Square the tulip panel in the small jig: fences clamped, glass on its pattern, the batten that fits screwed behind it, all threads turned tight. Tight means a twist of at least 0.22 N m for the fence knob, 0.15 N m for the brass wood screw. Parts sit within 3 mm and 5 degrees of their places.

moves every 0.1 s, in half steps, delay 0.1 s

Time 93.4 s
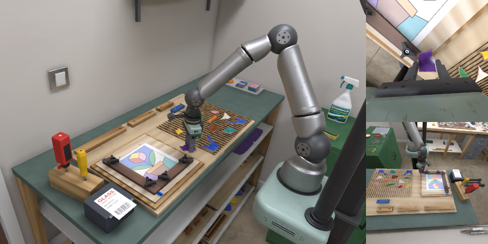C530 R517670480500600500478500598046e585553485

R415498410500558502500
R417496412500558500500
R417500414500556500500
R424510419500552502500
R450530447500534502500e449536473
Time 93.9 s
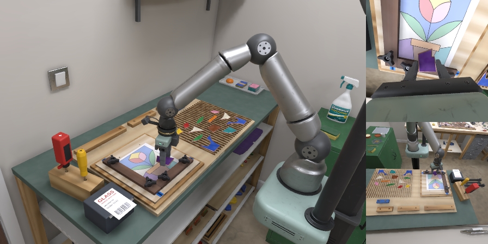C530 R491670453501600500538499593046e562561469

R478548478500516502500
R494534497
hold
R502500502
hold
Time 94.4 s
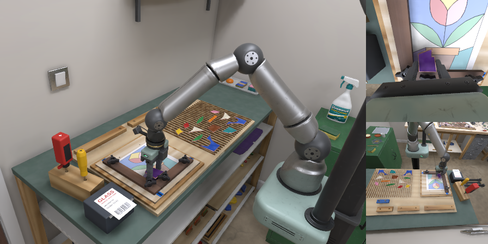C530 R487677448500600501548500588046e557566468

hold
hold
R500510500
R498518498
R498518498
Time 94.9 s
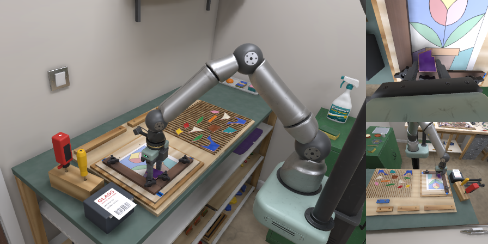C530 R487679448500600500548500588046e557566468

R500514500500500500510
R500508500500500500507
R500502500
hold
R500500500
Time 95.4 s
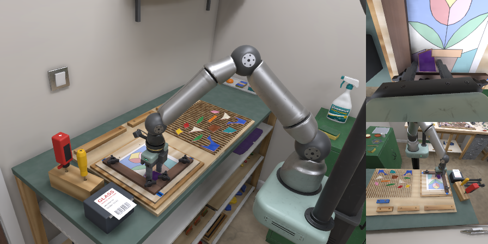C530 R486681448500600500548500588053e556568468

R500492500
R500484500
hold
R498498500
R498502502500500500460
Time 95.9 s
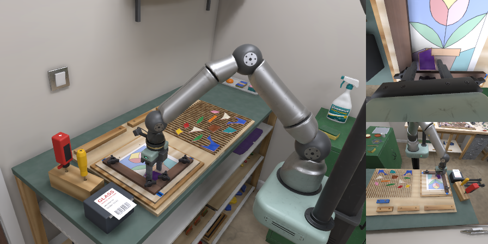C530 R486679448500600500548500588053e556567468

R500502500500500500460
R500500500500500500460
R500500500500500500479
hold
hold
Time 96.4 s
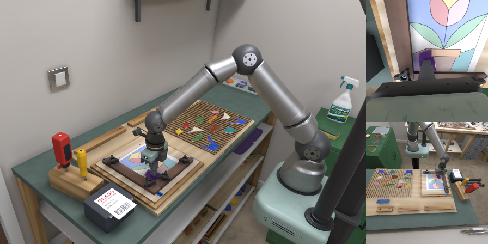C530 R486679448500600500548500588000e556567468

hold
R500506500
R500512500
R498510496
R497506494
R495506488
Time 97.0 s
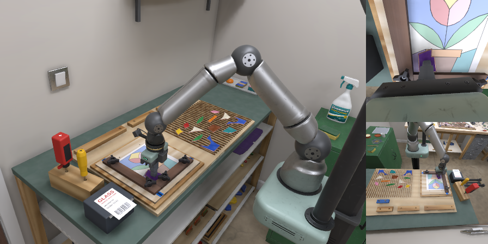C530 R486680448500600500548500588000e556567467

R492506483
R494506482
R496506484
R497506490
hold
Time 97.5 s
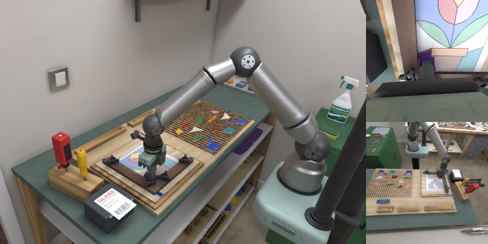C530 R485680444500600501548500588000e554568466

hold
R500476500
R505446508500496500540
R528444539500484500540
R550462575500472500540
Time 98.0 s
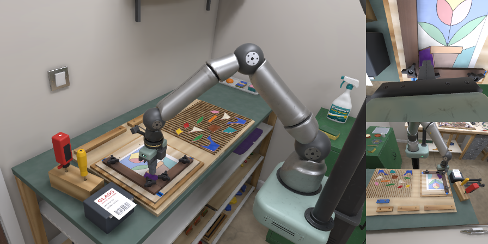C530 R486673445500600501545500589015e557565466

R562482596498466500528e560470558
R566496600498464498500e559478562
R566502602500462498500e556482555
R566502600500462500500e557482549
R568504600500462500500e559486546
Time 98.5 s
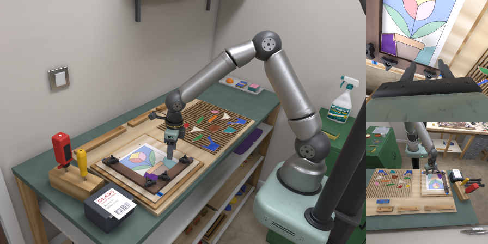C530 R503670472500600500513500599058e573557480

R566504602502462500500e559490544
R566502602500462500500
R566502602500462500500
R566504602500462498500
R566502600500462498500
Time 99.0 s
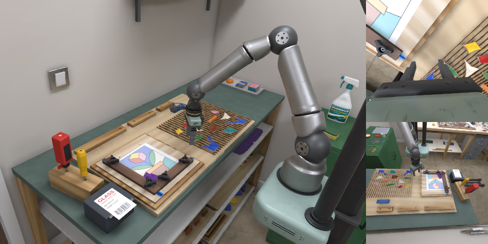C530 R522671501500600500477500597058e590554492

R566502600500462500500
R568502600502460500500e560512542
R566504602502462500500
R566504602500462500500
R566502600500462500500
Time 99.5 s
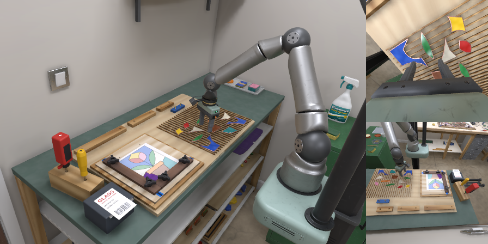C530 R541671529500600500443500582058e607557504

R562506594500464500500
R547522570500474500500
R528536541502484500500
R512526519
hold
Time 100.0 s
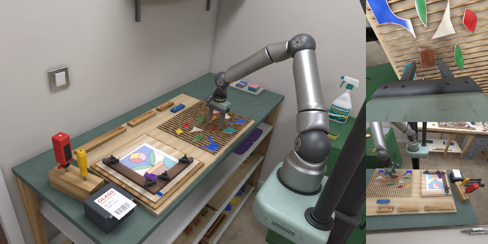C530 R554677548500600500424500565058e618564513

R500500500500500500500
hold
hold
R496526498
R494546499
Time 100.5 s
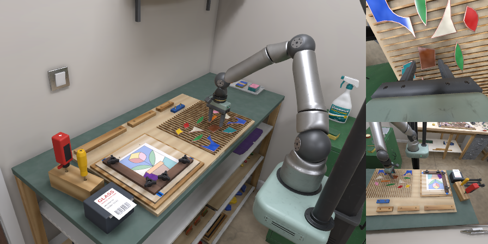C530 R554678548500600500424500565058e618564514

R496536500
R498512500
hold
hold
R500500500500500500460
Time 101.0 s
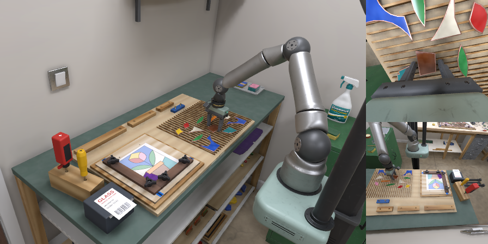C530 R553684548500600500424500565058e615568517

R500500500500500500460
R500500500500500500460
R500500500500500500490
R500500500500500500490
R500500500500500500490
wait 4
R500466498500502500500e511486489
R493436489500512500500e511468473
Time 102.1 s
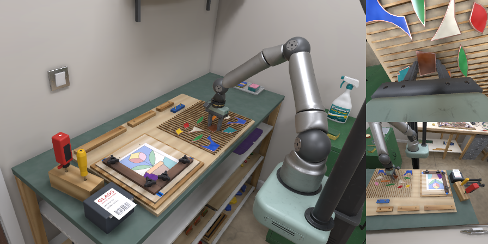C530 R553683548500600500424500565046e615568517

R472440457500542500500e481458456
R446462423500572500500e450456445
R432480404500590498500e434462442
R432492400500596500500e430472445
R432498400500596500500
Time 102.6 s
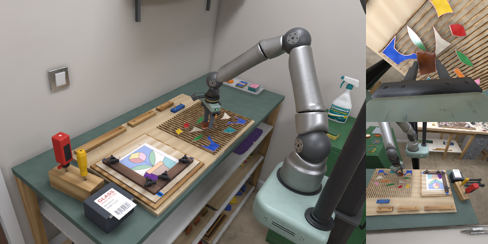C530 R541671531500600501473499596046e608557504

R432496400500598500500
R432496400500598500500
R430498400498598502500
R430496400500598502500
R432496400500598500500
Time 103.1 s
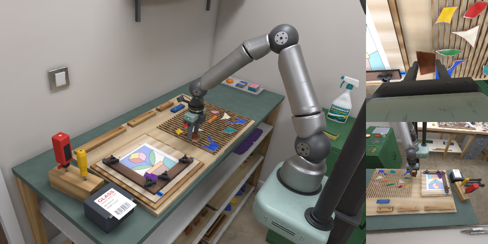C530 R521671503500600500562500578046e589552488

R432498398500598500500
R430498400500598500500e446508445
R430496400500596502500e450512445
R432498400500596502500e450514439
R432500400500596502500
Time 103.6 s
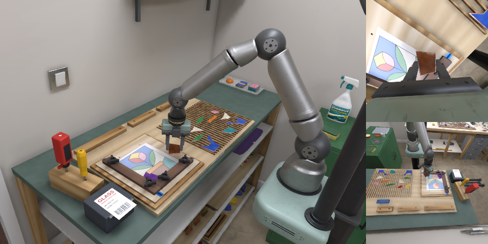C530 R502670475500600500600500496046e573554471

R437508408500590502500
R458530440500560500500
R481548474500528500500
R495536494498510502500
R500510498
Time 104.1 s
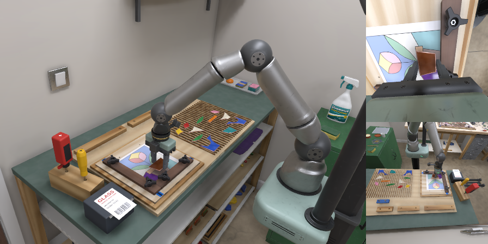C530 R490677458500600500582500443046e561560458

R502500500500500500500
hold
R500502500
R500508500
R498518500
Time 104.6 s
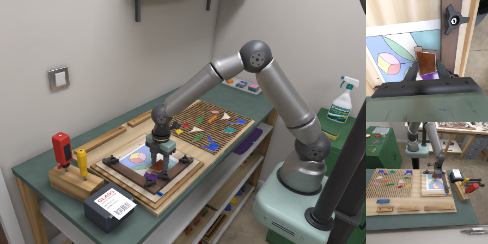C530 R490678458500600500582500443046e560561458

R498520500
R500514500500498500510
R502508500500498500507
R500502500500500500500
hold
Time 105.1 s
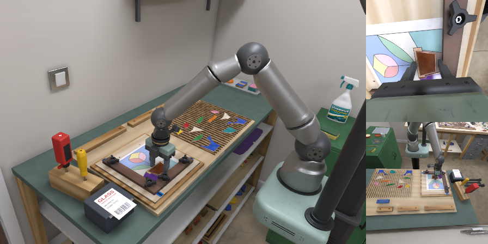C530 R490681458500600500582500443053e558562458

hold
R500492500
R500486500
R500490500
hold
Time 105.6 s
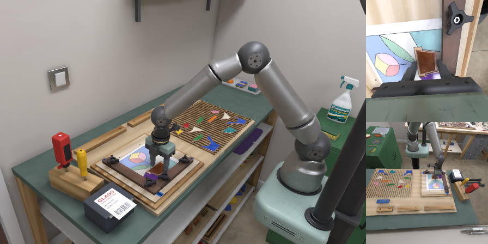C530 R490679458500600500582500443053e559562458

R498500500500500500460
R500500500500500500460
R500500500500500500467
hold
R500502500
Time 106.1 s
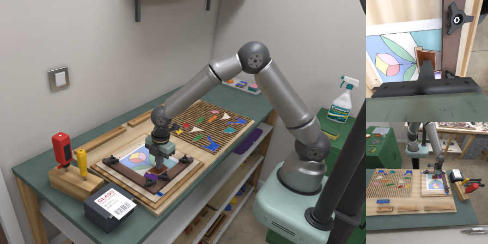C530 R490679458500600500582500443000e559562458

R500508500
R500512500
R504510498
R508508497
R514508495
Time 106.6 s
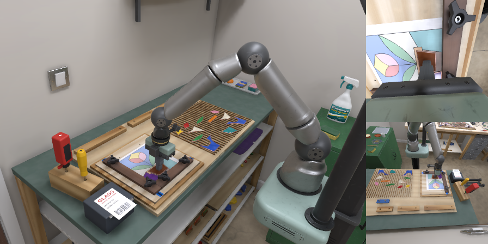C530 R490680458500600500582501443000e558562458

R517508490
R515508488
R513508491
R509508493
hold
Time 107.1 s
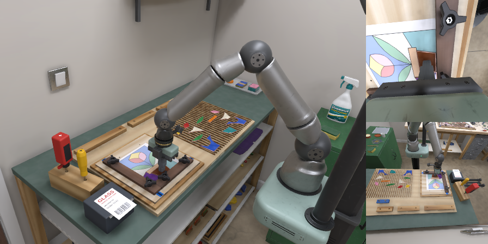C530 R493680456499600500582501443000e560560457

hold
R504478500
R511448507500494498540
R532442535500468500540e549464529
R557460563500442500540
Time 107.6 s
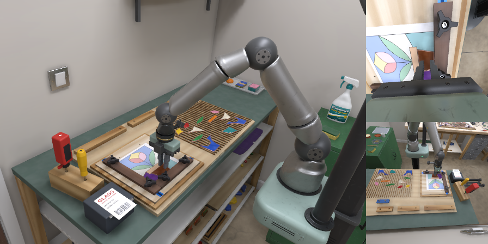C530 R495673457500600500585500448030e563558456

R570480581500426500518
R577496585500420498500
R579502589500418498500
R579504589500418500500
R579502589500416500500
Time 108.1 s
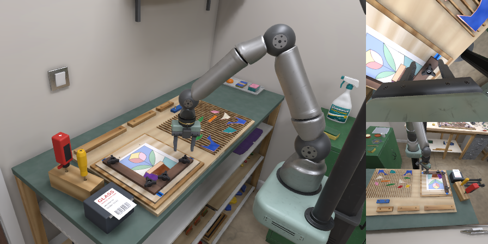C530 R516670480500600500598500518058e579549470

R579502589500416498500
R579502589500418498500e557494549
R579504587500418498500e559498548
R579504589500418500500
R579502589500416500500
